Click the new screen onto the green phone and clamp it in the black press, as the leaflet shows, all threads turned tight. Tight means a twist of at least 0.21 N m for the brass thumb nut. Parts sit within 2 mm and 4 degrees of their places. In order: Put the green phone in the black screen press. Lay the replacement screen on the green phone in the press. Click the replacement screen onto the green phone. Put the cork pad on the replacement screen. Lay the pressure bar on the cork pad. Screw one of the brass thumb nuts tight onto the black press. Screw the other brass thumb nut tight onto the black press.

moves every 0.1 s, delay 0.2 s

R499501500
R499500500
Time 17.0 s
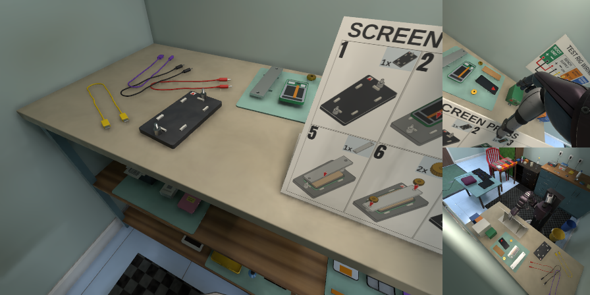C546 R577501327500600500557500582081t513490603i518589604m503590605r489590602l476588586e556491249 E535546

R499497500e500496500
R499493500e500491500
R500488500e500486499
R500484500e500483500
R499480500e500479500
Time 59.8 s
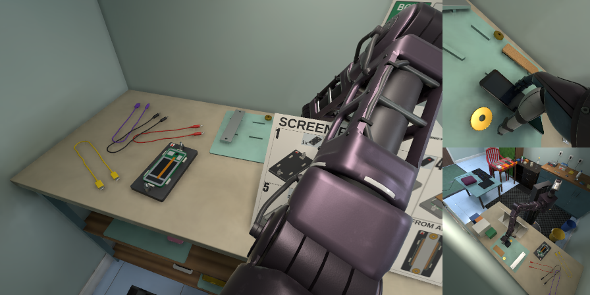C544 R566624380496600491539510592080t512493604i520587604m505585605r492534556l482533550e562525322 E447544

Rm501501500
hold
R499501499501500500500
hold
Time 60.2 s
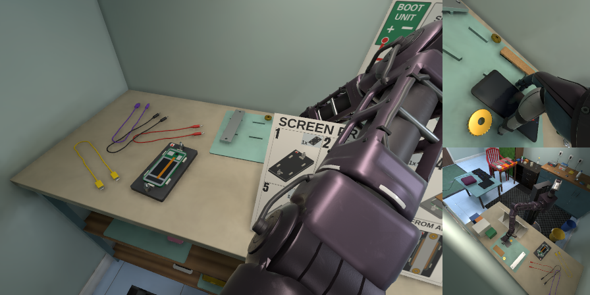C544 R566625381500600501539499592079t512494604i520587605m505584605r492534556l482533550e568529319 E447544

hold
R500500500i500499500m500498500
Rt500505500i500494500m500495500
Rm500495500
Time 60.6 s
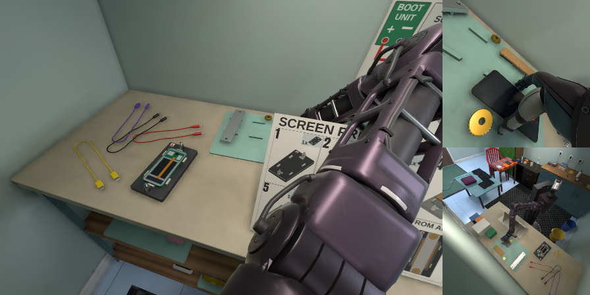C544 R566625381500600502539498592079t512494604i520586605m506585605r492534556l482533550e569529318 E447544

Ri500495500m500495500
Rt500504500i500497500m500496500
Rt500504500i500497500
Rt500509501i499495501m500495500r500500498l500500498
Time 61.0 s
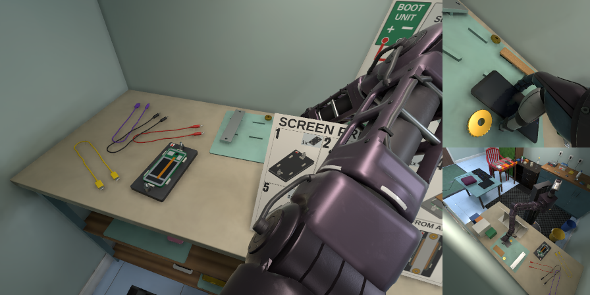C544 R566625381500600502539498592069t513498605i520580605m505580605r492534556l482533550e569529318 E447544

Rt500509501
Rt500510501i499494501m500494500r500500497
Ri500494500l500500498
Rr500500498
Rr500500498l501500498
Rr500500498l501501498
hold
Rr500500498l500500498
R499498499
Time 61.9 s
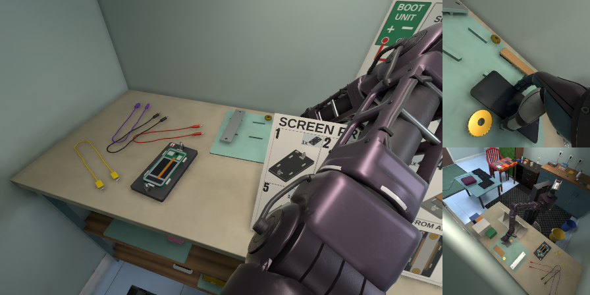C544 R566625381500600502539498592065t512500605i520578605m506578605r492533551l483534545e569529318 E447544

R499494499
R499487499r500501498l500501499
R499482499
R499479499
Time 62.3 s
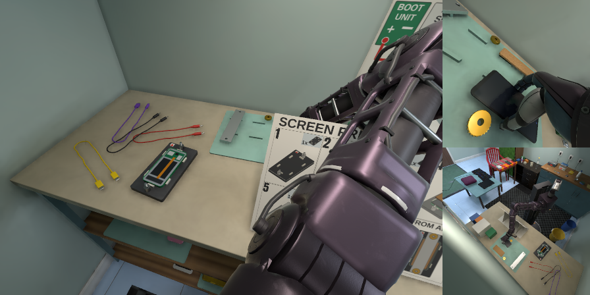C544 R566623381500600502539498592065t512500605i520578605m506578605r492533549l482534544e569528318 E447544

R499480499
R499485499r499501499l500501499
R499492499
hold
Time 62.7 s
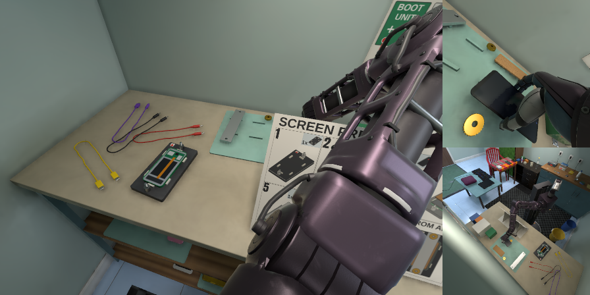C544 R566616381500600502539498592065t512500605i520578605m506578605r492534548l482535543e567522316 E447544

hold
R497500500500498500500
R486498503499492499500
R473495507499484498500
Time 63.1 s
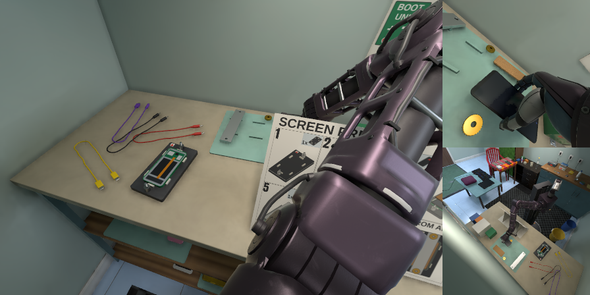C544 R566614381500600502539498592065t512500605i520578605m506578605r491535547l482536542e567520315 E447544

R458492511498476497500
R450490513497470497500
R445488513496467497500
R443488512497467497500
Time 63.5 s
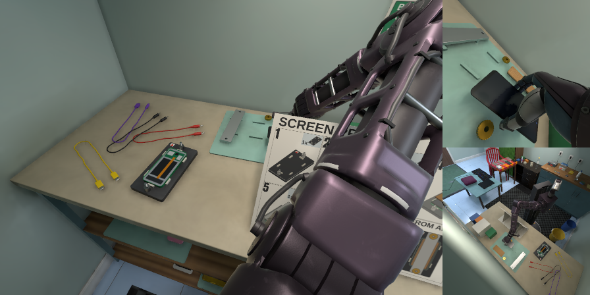C544 R555612384503600500516500599065t512500605i520578605m506578605r491535547l482536542e563519317 E447544

R441490509497468498500
R440492504498469499500
R440494498498471499500
R441496492499474500500
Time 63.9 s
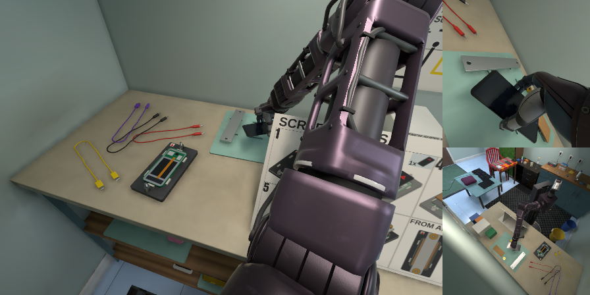C544 R533608388508600498473504596065t512500605i520578605m506578605r491535547l482536542e548513324 E447544

R442499485499477501500
R444500480500480502500
R446502476500482502500
R447503473500484502500
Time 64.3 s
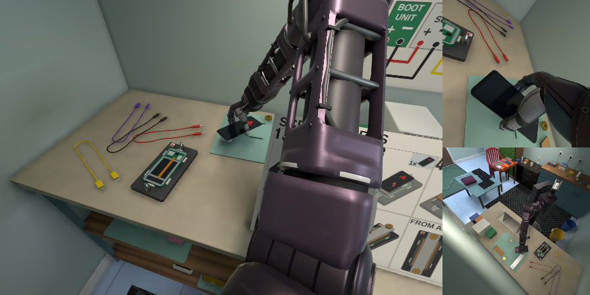C544 R511607384509600499442506582065t512500605i520578605m506578605r491535547l482536542e536511326 E447544

R447504472500485503500
R447504471500486503500
R448504472501486503500
R447504472501485503500t501510501m499495500r500501500
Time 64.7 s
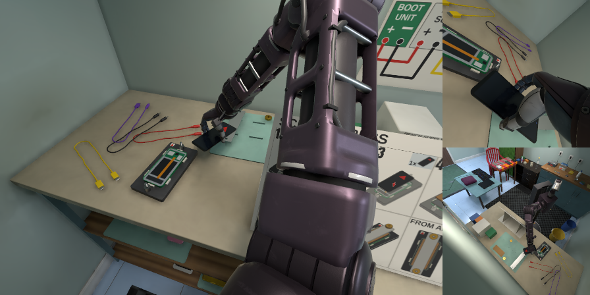C544 R490608374506600501426504567065t512500605i520578605m506578605r491535547l482536542e534512327 E447544

R448504472500485503500e482508508
R448505472500485503500e476508508
R449505473500486503500
R453507475501488503500
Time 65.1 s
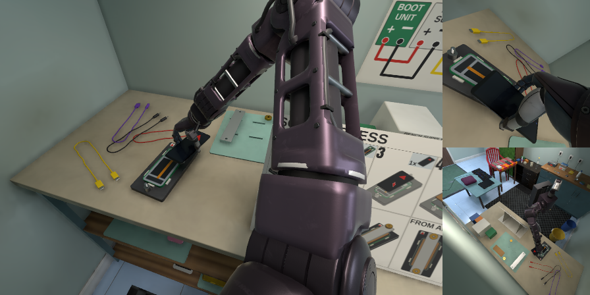C544 R470609363503600502414501551065t513500605i520578605m505577605r491536547l482536542e529515330 E447544

R469513483500492502500
R485518492500496501500
R496514498
R499507499
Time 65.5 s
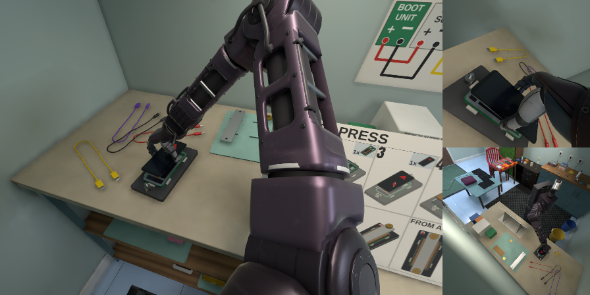C544 R455612355500600503408499538065t513500605i520578605m505577605r491536547l482536542e520519334 E447544

hold
hold
hold
hold
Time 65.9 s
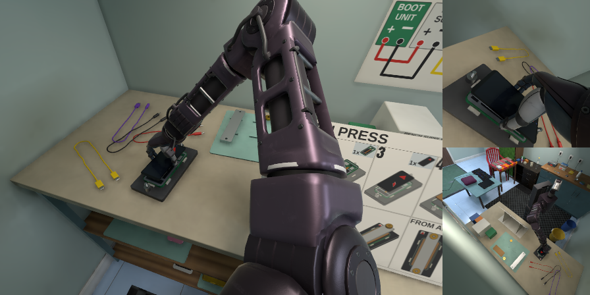C544 R454615355500600503408499538065t513500605i520578605m505577605r491536547l482536542e520523335 E447544

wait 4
R499507499501499500500t499510501m501496500
R499513499
R499514499
R499511500
R500508499
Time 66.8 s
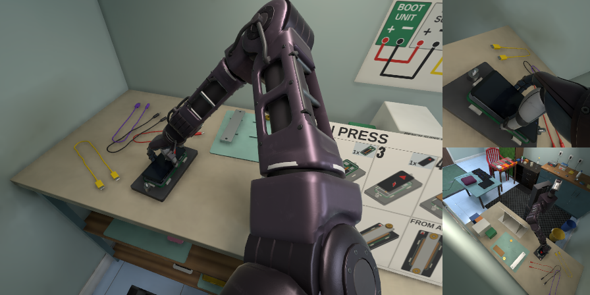C544 R454618355500600503407499537065t512500605i520577605m506578605r491536547l482536542e521526336 E447544

R500506499
R500504499500499500500
Rt501510501
hold
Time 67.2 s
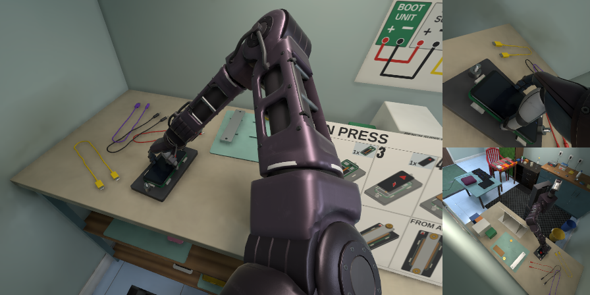C544 R454621355500600504407498537066t512499605i520577605m506578605r491536547l482536542e521529338 E447544

hold
Rt501505500i500498500m500498500
Rt499500500i500500501m500500501
Rt500498500i500502500m500502500
Rt500496500i500504500m500504500
hold
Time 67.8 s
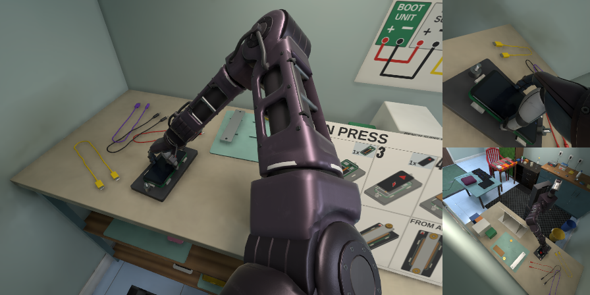C544 R454621355500600504407498537067t512499605i520578605m506578606r491536547l482536542e521529338 E447544

Rt500499500i500502500
Rt500501500i500502500m500503500r500500502l500499503
Rt500501500i500502500r500499503l500499502
Rr500498506l501498505
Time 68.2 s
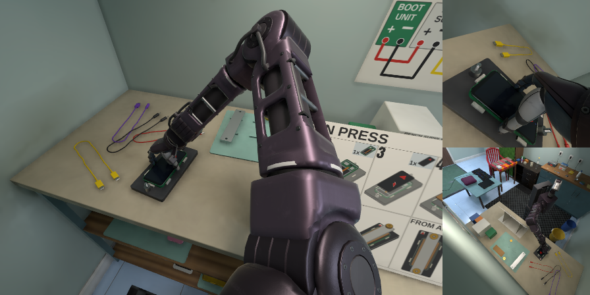C544 R454621355500600503407498537074t512495605i520582605m506582606r491536547l482536542e521530338 E447544

Rt501499500l500499502
Rr500500503l501498503
Rr500500502l500499502
Rr500500502
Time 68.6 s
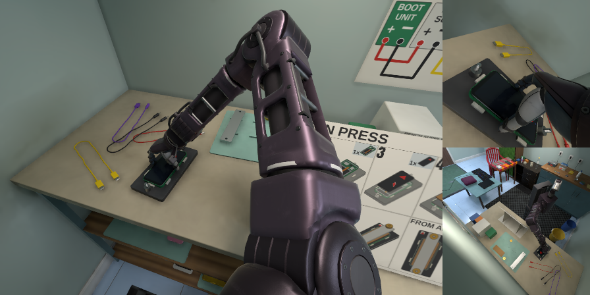C544 R454621355500600503407498537076t513495605i520584605m506584606r492534553l482533547e521530338 E447544

R500500499
R500496499r500500502l500500501
R500492499r500500501l500500501
R500493499l500500501
hold
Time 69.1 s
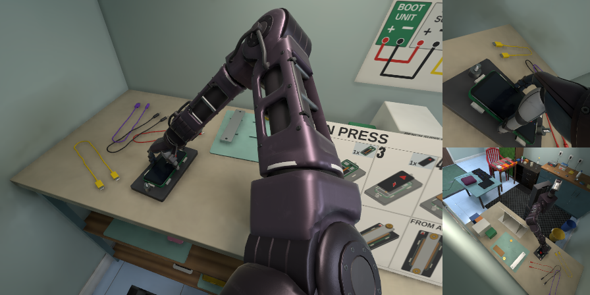C544 R454620355500600504407498536076t513495605i520584605m506584606r492534555l482533549e521529338 E447544

hold
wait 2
R499500499499502501500t500506500i500494500m499495500
R499500499497504501500t500512500i500488500m499489500
Ri500488500m500489500
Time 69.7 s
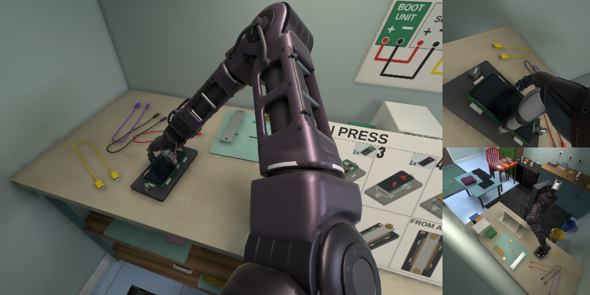C544 R454619355500600503407498536076t513495605i520584605m506584606r492534555l482533550e521527337 E447544

R500501500t500510500i500489500m500489500
Rt500505500i500497500m500497499
Rt501523497i499488499m500488498r500500498l501500499
Rt500506499i499496499m500496499r500500499l501500500
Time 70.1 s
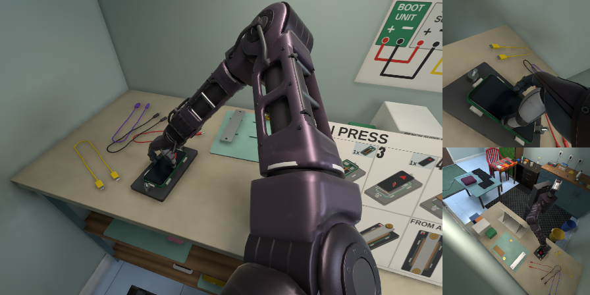C544 R454618355499600501408499540053t513507605i520571605m505572606r492534555l482533550e521527337 E447544

Rt501524494i499486498m500486497r500500498l500501499
Rt499490501i500504501m500503501r500500501l500500501
hold
R501501500t499485502i501508501
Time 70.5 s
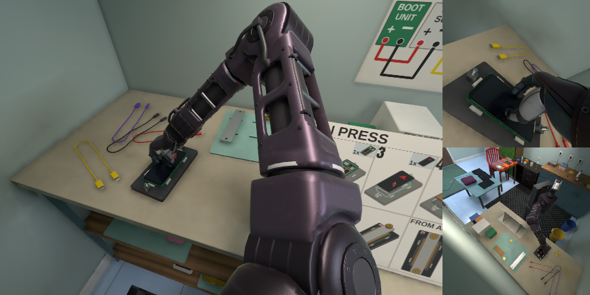C544 R454618355499600501408499540029t513521603i519562604m505564604r492534554l482533549e521527337 E447544

hold
hold
hold
hold
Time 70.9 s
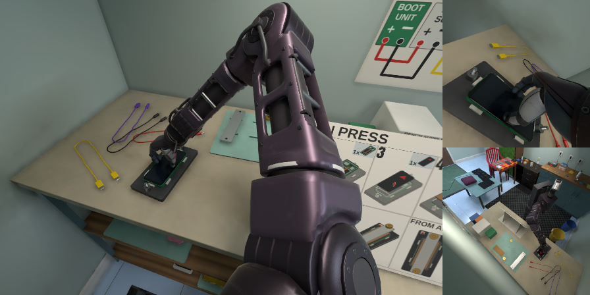C544 R454619355499600501408499540043t512512604i520567606m505567605r492534555l482533550e521527337 E447544

R500503499
R500506499
R500509499500501500500
R499509499
R500512499
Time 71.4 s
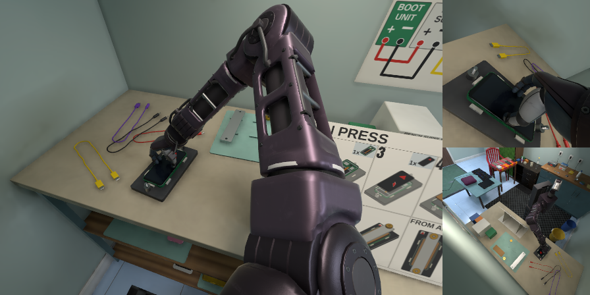C544 R454619355499600501408499540043t512511604i520567605m505568605r492534555l482533550e521528337 E447544

R500514500t501500501i500501500
R501514500
R501514500t502501501
Rt503501501
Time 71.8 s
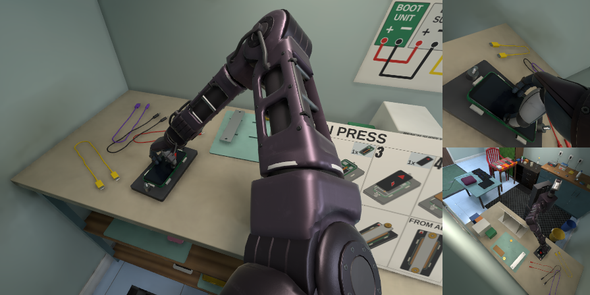C544 R453620356498600501409498541044t511510604i520567605m505567605r492534555l482533550e521529339 E447544

Ri500502500
Rm500501500
R501507500t504488501i500515500m500515500
R501495500t504475498i499528497m500529499
R508484505t505471495i499528494m500531497
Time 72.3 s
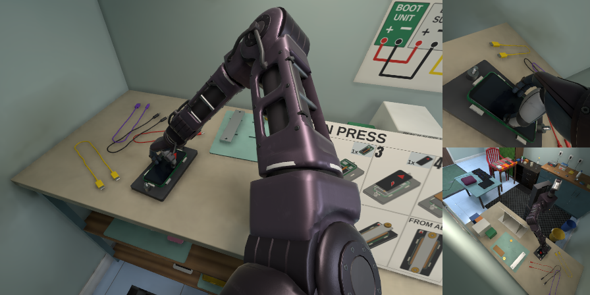C544 R453620356499600501409499541044t511510604i520567605m505567605r492534555l482533550e520529338 E447544

R522475514499499501500t501481495i500512497m500516498
R537476523498499500500t498497499i500498501m500499500
R546482530498499499500t497504502m500493502
R550486533498499499500
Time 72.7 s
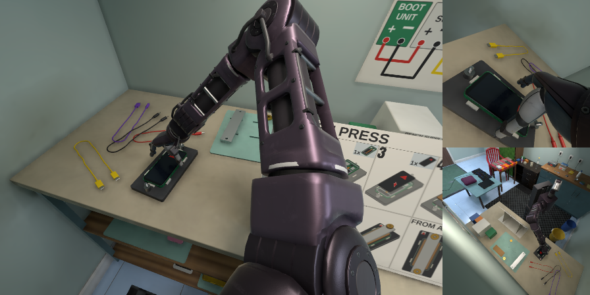C544 R458615358499600500408499540081t516485601i519594602m505597603r492534555l482533550e522523335 E447544

R552487534497498499500m500497501
R552487534497498498500
R552488534497498498500
R551488534497499498500
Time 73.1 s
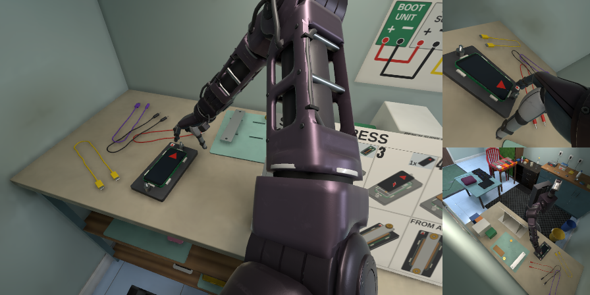C544 R476609370499600496408501538081t513489603i519590604m505590605r492534555l482533550e526515331 E447544

R551489534497499499500
R551489534497499499500
R551489533497499499500
R552490532497501498500
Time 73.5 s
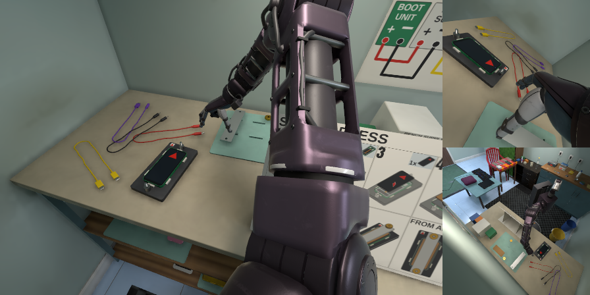C544 R496604383501600492407504536081t513489603i519590604m505590605r492534555l482533550e528517332 E447544

R553492531498504498500
R554496529499511498500
R556500527500518498500
R556504522501525498500
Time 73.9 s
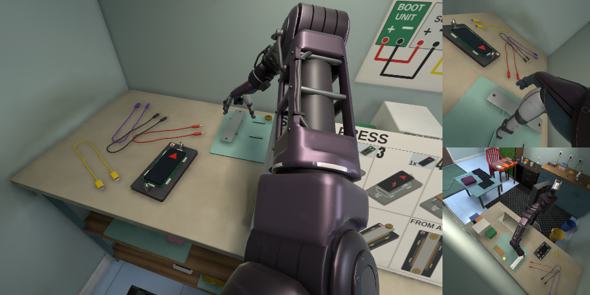C544 R516599396503599488407507537081t513489603i519590604m505590605r492534555l482533550e534527336 E447544

R554508518502530498500
R549511513503534498500
R542513510504536498500
R538514506504536498500
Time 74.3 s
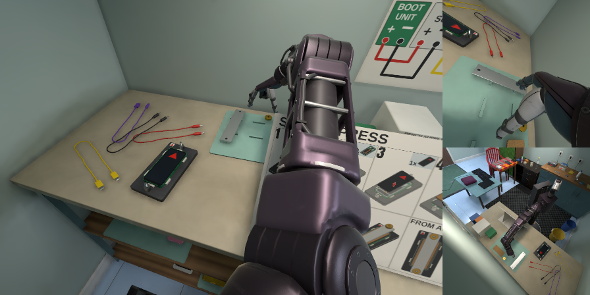C544 R538600405501599487423509563081t513489603i519590604m505590605r492534555l482533550e541537337 E447544

R535515504504536497500
R533515503504536497500
R532515503505536497500
R533515502505536497500
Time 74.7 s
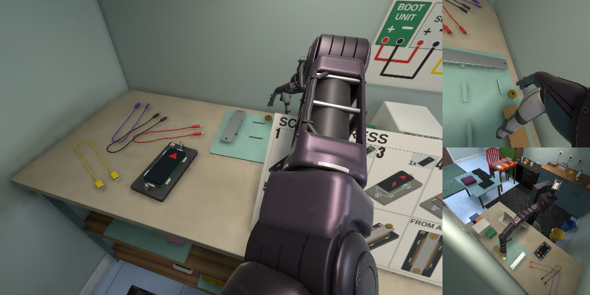C544 R553605409498600492460507591081t513489603i519590604m505590605r492534555l482533550e546535335 E447544

R533516502504536497500
R528518502503531498500
R518522502503521498500
R509520500502511499500
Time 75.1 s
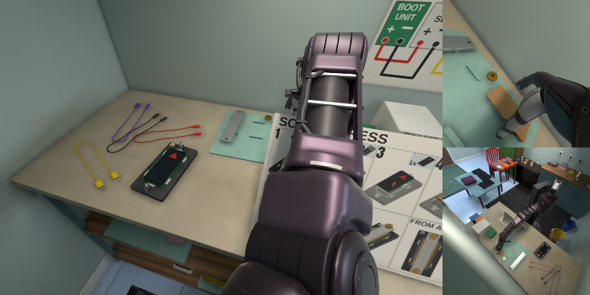C544 R566611410499600498506503600081t513489603i519590604m505590605r492534555l482533550e544534335 E447544

hold
hold
hold
hold
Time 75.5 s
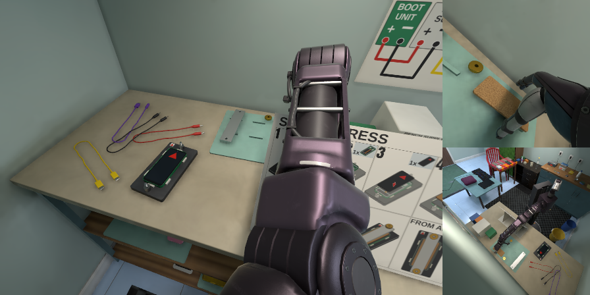C544 R572618411500600500526500597081t513489603i519590604m505590605r492534555l482533550e542540337 E447544

R499501500
hold
hold
hold
hold
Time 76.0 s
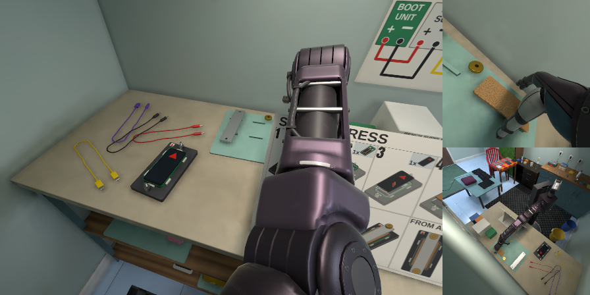C544 R572618411500600500526500597081t513489603i519590604m505590605r492534555l482533550e542540337 E447544

R499509498
R499517498
R499521498
R499518498
R498511496
R498505492
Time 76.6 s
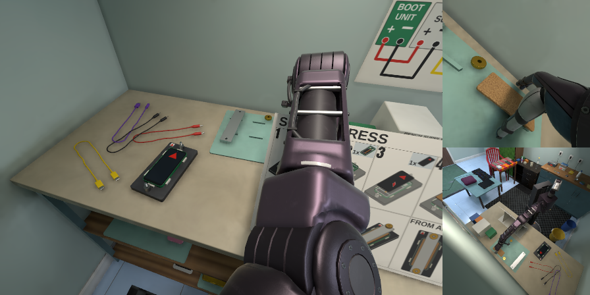C544 R571623411500600500526500597081t513489603i519590604m505590605r492534555l482533550e543543337 E447544

R497502490
R497502489
R497501488m500496501
R497501489m500495501
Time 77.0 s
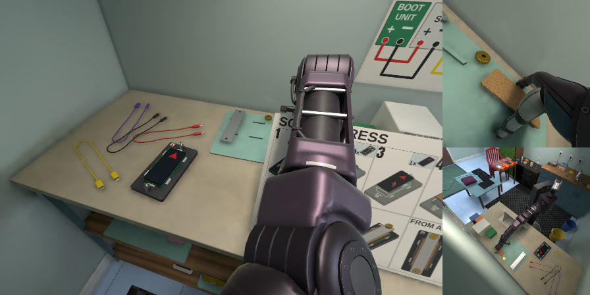C544 R571625409500600501526499597081t513489603i519590604m505593605r492534555l482533550e545542337 E447544

Rm500494501
R499500497i501499500m500494501
Rm500494501
hold
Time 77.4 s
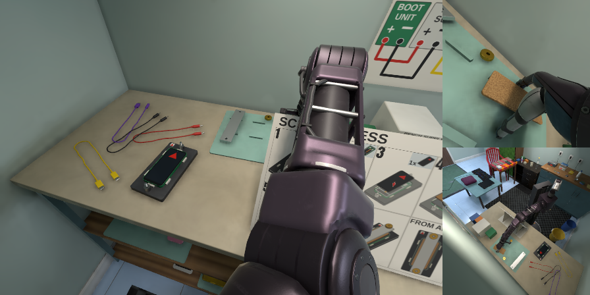C544 R570625406500600501526499597081t513489603i519590604m505592605r492534555l482533550e547539335 E447544

hold
Rm500496501
Rt500504501i500496501m500493500
R500500500500498500500t500511501i500491501m500494500
